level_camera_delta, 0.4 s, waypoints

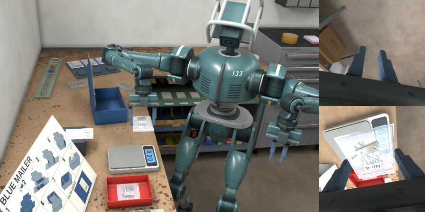R -22 751 1170, 3 97 -26, 99 1 15, 81. L 466 741 963, -8 98 -19, 92 0 -40, 24. Base. Camera 913, 3 50 87, 100 -6 0

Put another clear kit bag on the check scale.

R449535450501497500496 L500500500 B500500500
